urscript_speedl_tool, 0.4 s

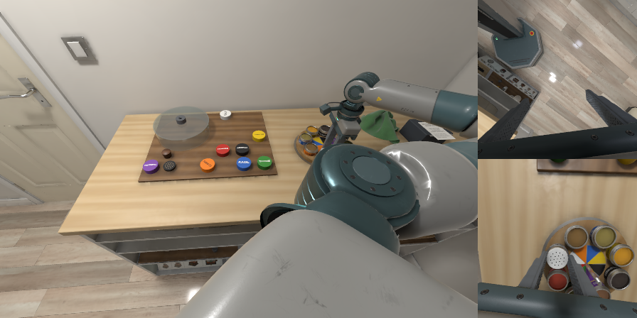R 348 512 492, 1 100 0, 5 0 100, 46. L -522 305 -196, 0 100 0, -64 0 -77, 128. Base. Head -51 49. Camera 577, 0 75 66, 100 0 0

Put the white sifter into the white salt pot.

speedl(in_tool([-0.001, 0.001, -0.028, 0.00, 0.00, 0.00]), a=5) # right
rq_move(182) # right
speedl(in_tool([-0.001, -0.003, -0.001, 0.00, 0.00, 0.00]), a=5) # left
rq_move(0) # left
set_base([0.000, 0.000, 0.000])
set_head([0.00, 0.00])
